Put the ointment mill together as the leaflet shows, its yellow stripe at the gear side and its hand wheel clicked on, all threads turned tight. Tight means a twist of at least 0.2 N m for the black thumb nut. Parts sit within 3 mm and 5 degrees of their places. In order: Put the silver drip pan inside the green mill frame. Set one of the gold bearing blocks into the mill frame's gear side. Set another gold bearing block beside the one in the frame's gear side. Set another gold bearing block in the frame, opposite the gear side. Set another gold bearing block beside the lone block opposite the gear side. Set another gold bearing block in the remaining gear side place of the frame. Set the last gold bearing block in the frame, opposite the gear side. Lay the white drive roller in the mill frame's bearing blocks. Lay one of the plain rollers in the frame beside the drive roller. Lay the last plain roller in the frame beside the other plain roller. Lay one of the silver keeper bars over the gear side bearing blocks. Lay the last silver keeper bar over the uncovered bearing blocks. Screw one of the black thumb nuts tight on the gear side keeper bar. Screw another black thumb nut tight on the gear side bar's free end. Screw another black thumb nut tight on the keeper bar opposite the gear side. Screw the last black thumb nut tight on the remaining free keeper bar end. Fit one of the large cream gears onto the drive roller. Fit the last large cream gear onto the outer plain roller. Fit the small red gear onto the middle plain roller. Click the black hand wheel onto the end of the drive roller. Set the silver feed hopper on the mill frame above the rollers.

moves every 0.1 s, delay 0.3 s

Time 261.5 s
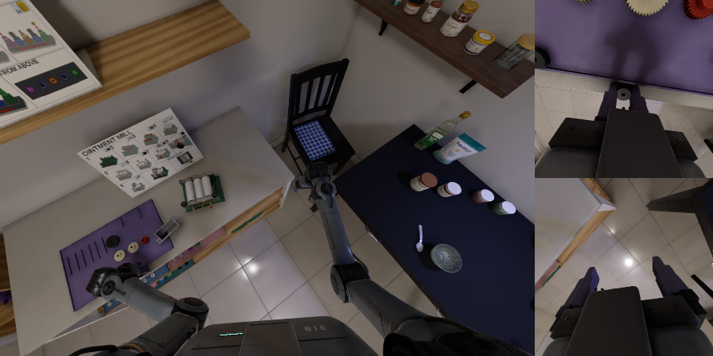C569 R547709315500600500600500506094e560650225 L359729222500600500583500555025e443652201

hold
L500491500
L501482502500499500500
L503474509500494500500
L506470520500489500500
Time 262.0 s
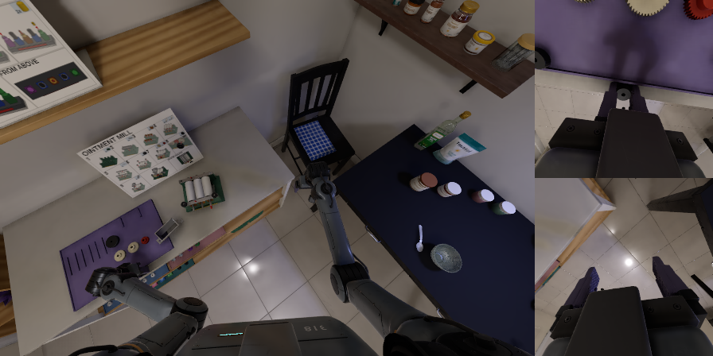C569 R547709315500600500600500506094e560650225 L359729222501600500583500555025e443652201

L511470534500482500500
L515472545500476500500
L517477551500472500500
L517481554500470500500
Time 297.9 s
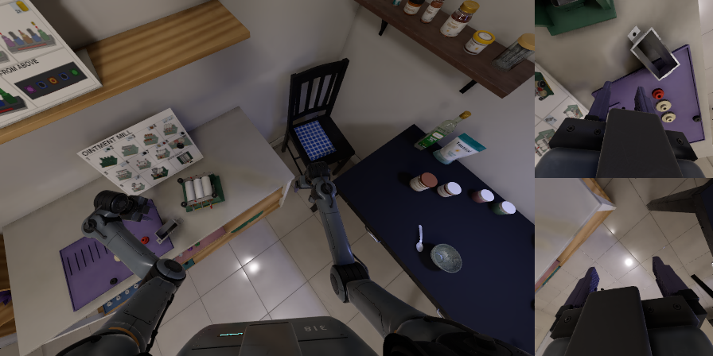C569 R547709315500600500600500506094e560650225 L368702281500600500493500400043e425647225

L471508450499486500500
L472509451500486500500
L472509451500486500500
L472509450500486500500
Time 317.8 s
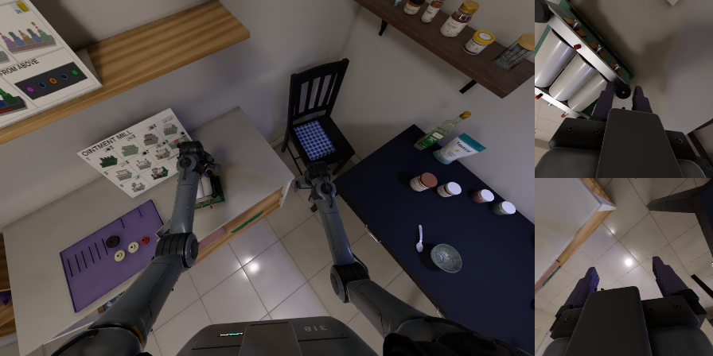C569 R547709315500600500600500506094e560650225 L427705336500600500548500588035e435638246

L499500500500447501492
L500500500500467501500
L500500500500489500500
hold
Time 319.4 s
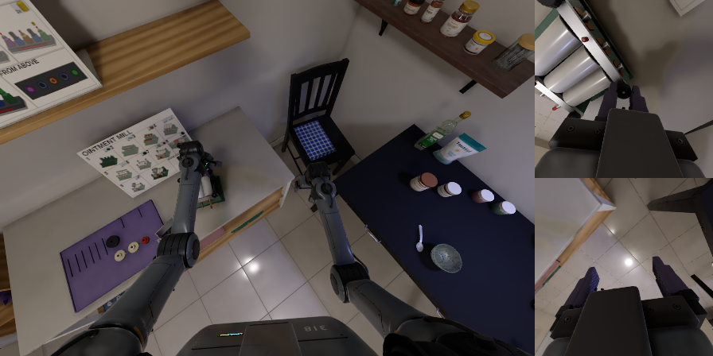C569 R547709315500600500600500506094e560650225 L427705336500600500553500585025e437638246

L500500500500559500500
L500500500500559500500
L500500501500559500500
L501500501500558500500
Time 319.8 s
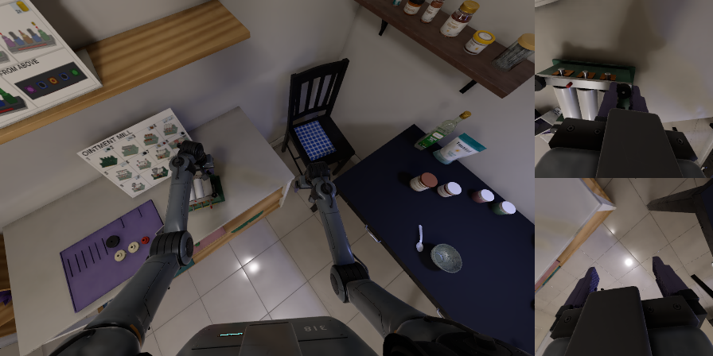C569 R547709315500600500600500506094e560650225 L427705336500600500599500511025e432638247

L501500501500558500500
L501500500500559500500
L501500500500559500500
L501500500500558500500
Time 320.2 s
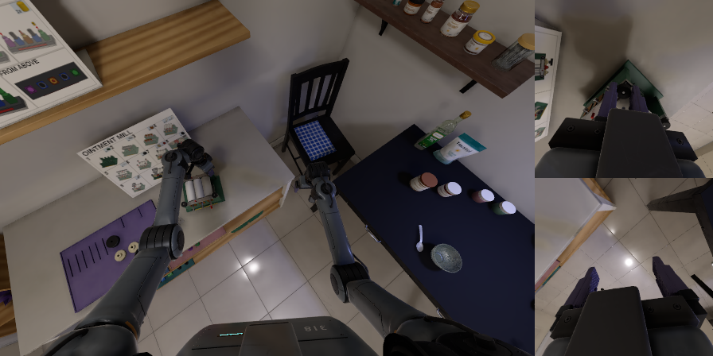C569 R546709315500600500600500506094e560650225 L427705336500600500572500430025e426634252

L501500500500558500500
L501500500500558500500
L501500500500558500500
L501500500500558500500
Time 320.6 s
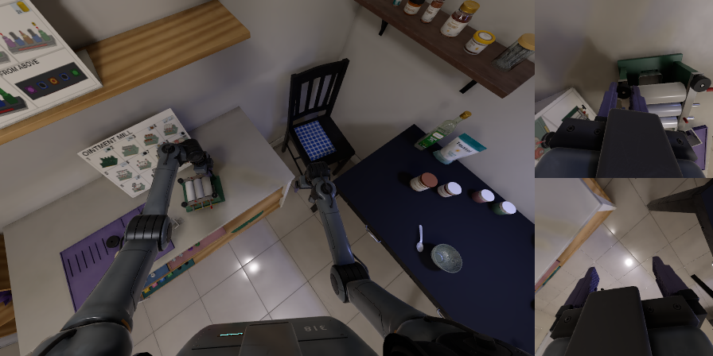C569 R546709315500600500600500506094e560650225 L427706336500600500490500400025e420627258

L501500500500559500500
L501500500500559500500
L501500500500554500510
L500500499500533500500
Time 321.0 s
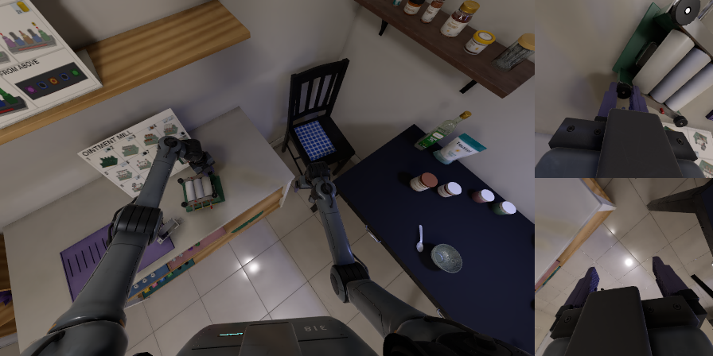C569 R547709315500600500600500506094e560650225 L427706336500600500417500445025e416620262

L500500499500512500500
hold
hold
L500500500
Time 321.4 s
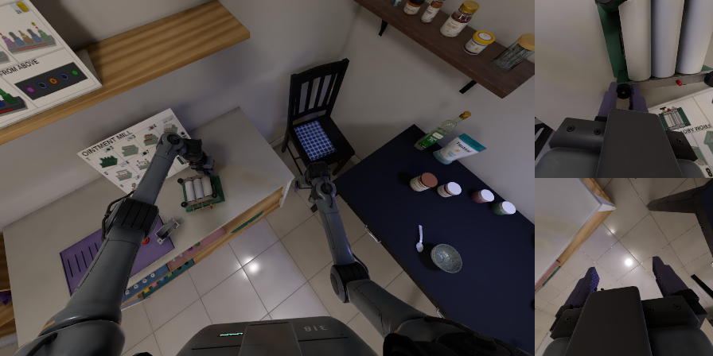C569 R547709315500600500600500506094e560650225 L427706336500600500400500505025e414616265

L500500501
hold
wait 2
L500500500500475500500e503507496
L500500500500450500500
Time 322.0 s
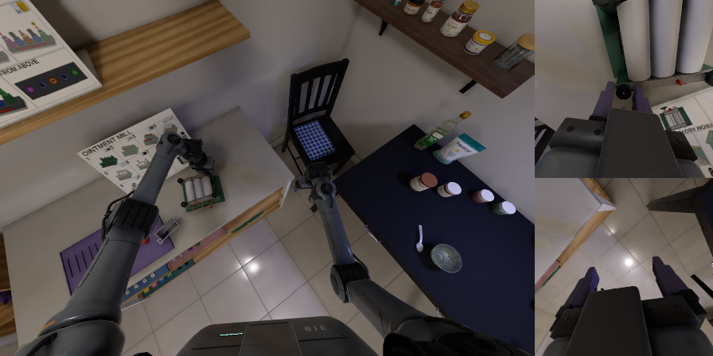C569 R547709315500600500600500506094e560650225 L427706336500600500400500506035e414616265

L501501499500442500500
L500500501500442500500
L500500501500442500500
L500500500500442500500e508515489
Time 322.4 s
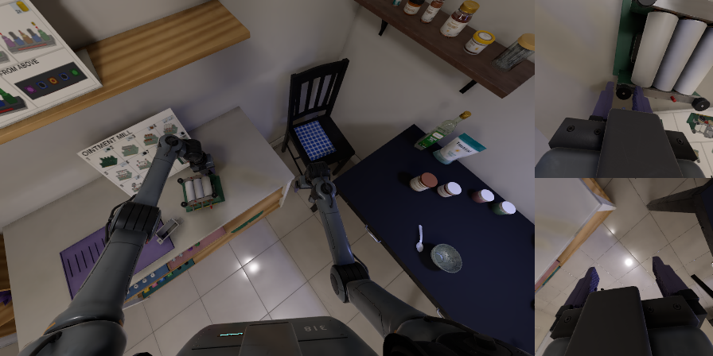C569 R547709314500600500600500506094e560650225 L427706336500600500409500459035e415619263

L500500499500441500500
L500501499500441500500
L500500501500442500500
L500500501500442500500
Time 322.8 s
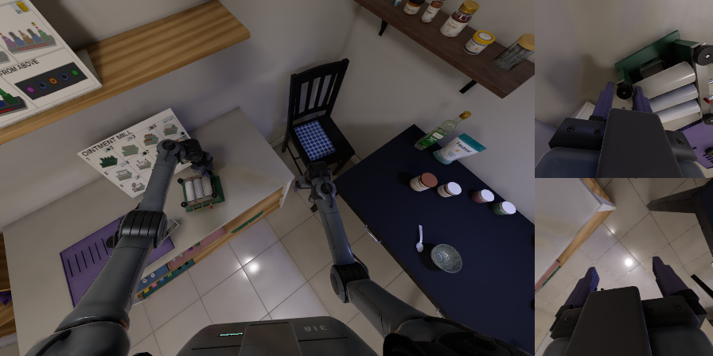C569 R547709315500600500600500506094e560650225 L427706336500600500475500403035e418624260

L500500500500442501500
L500500499500442501500
L500500500500442500500
L500500500500442500500
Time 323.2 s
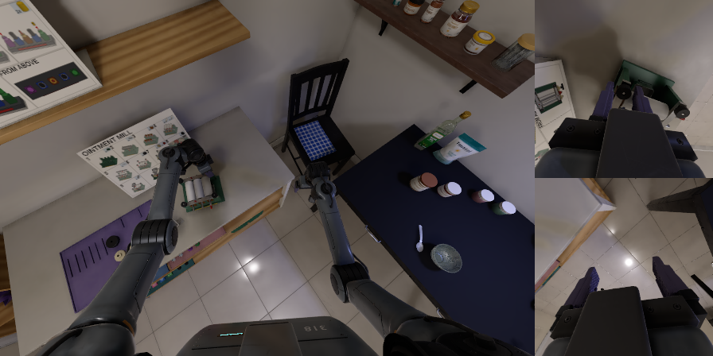C569 R547709315500600500600500506094e560650225 L427706336500600500560500420035e423630255

L500500500500442500500
L501500500500442500500
L500500500500443501500
L500500501500442501500
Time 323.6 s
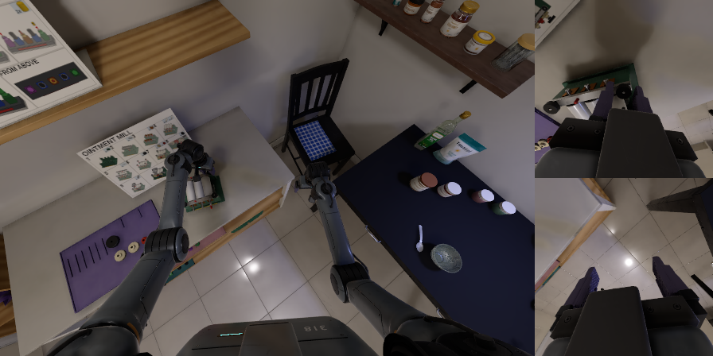C569 R547709315500600500600500506094e560650225 L427706336500600500600500496035e429636249

L500500501500442501500
L500500500500442501500
L500500500500442500500
L500500500500442500500
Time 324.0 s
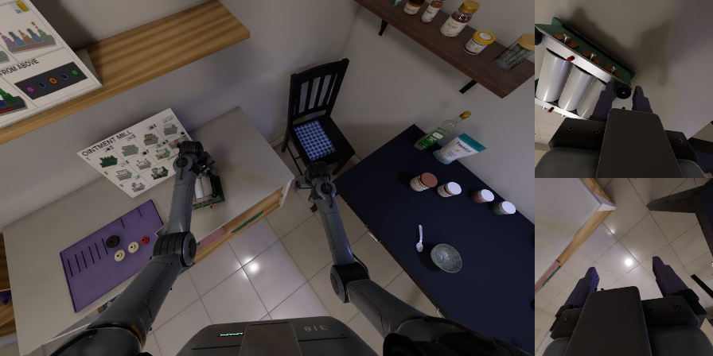C569 R547709315500600500600500506094e560650225 L427706336500600500566500575035e434638247

L500500500500442501500
L499500500500446501492
L499500500500467501500
L500500500500489500500
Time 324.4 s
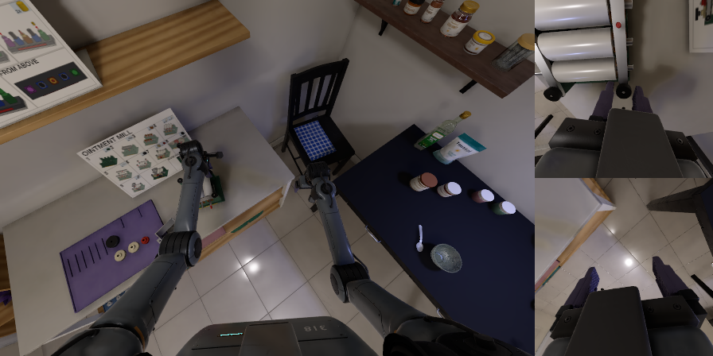C569 R547709315500600500600500506094e560650225 L427706336501600500483500599035e438638247

hold
L500500500500500500492
hold
L500500500500504500500
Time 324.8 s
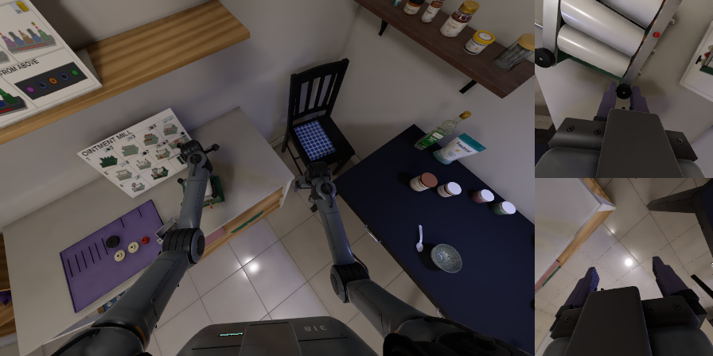C569 R547709315500600500600500506094e560650225 L427706336500600500445500584027e441636249

L500500500500525500500
L500500500500547500492
L500500500500557500500
L500500500500559500500
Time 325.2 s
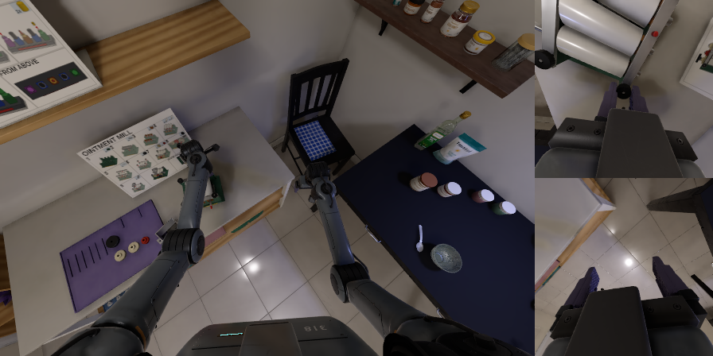C569 R547709315500600500600500506094e560650225 L427706336500600500451500587025e440637249

L500500500500559500500
L500500500500559500500
L500500500500559500500
L500500500500559500500
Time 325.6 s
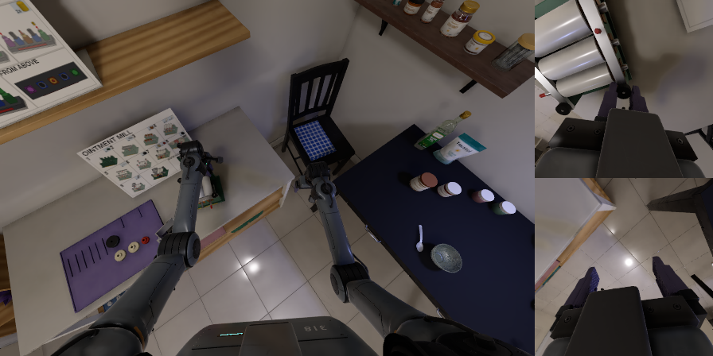C569 R547709315500600500600500506094e560650225 L427706336500600500533500594025e437638247

L500500500500559500500
L500500500500559500500
L500500501500559500500e485491510
L500500501500559500500
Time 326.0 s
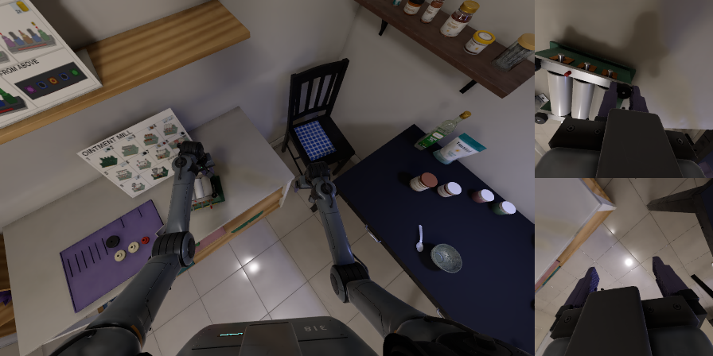C569 R547709315500600500600500506094e560650225 L427706336500600500594500534025e433638247

L501500501500559500500
L501500500500559500500
L501500500500559500500
L501500500500559500500
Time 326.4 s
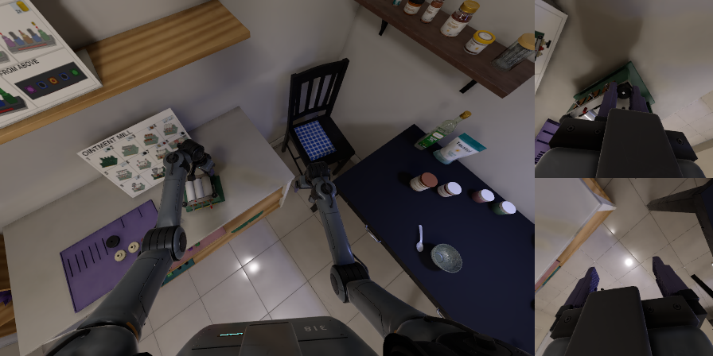C569 R547709315500600500600500506094e560650225 L427706336500600500585500448025e428635250

L501500500500558500500
L501500500500558500500
L501500500500558500500
L501500500500558500500
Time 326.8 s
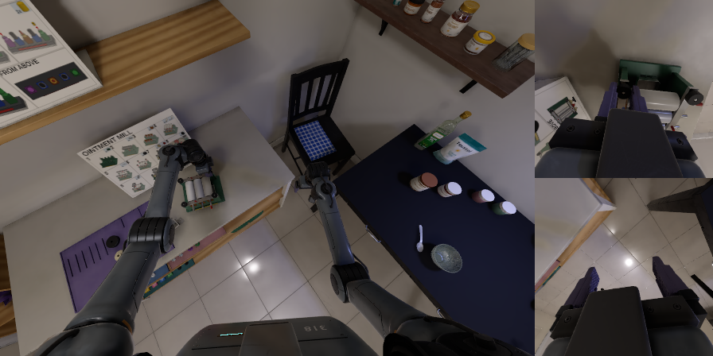C569 R546709315500600500600500506094e560650225 L427706336500600500512500401025e421629256

L501501500500559500500
L501501500500559500500
L501501500500558500500
L501501499500554500510
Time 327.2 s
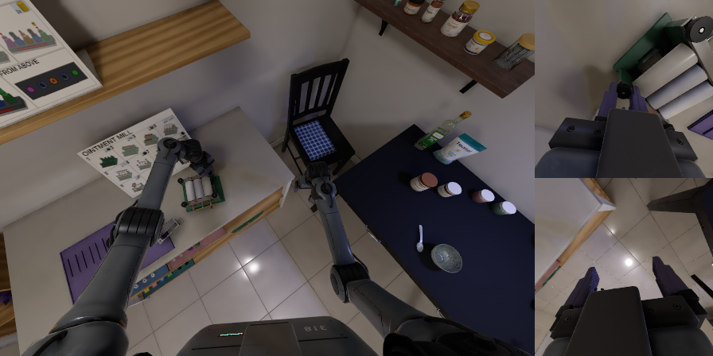C569 R546709315500600500600500506094e560650225 L427706336500600500431500428025e416622261

L500501499500534500500
hold
hold
hold
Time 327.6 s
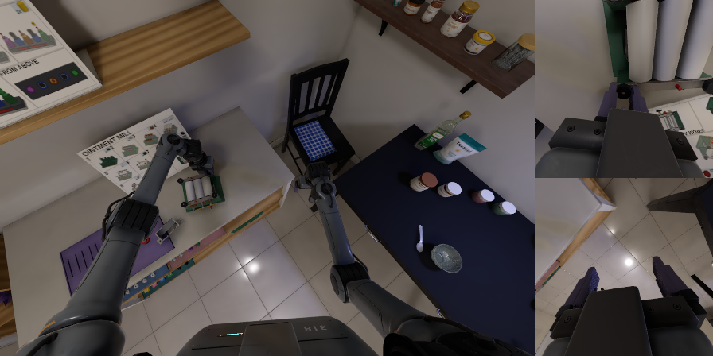C569 R547709315500600500600500506094e560650225 L427706336500600500400500501025e414617265

L500499501500500500500
hold
hold
hold
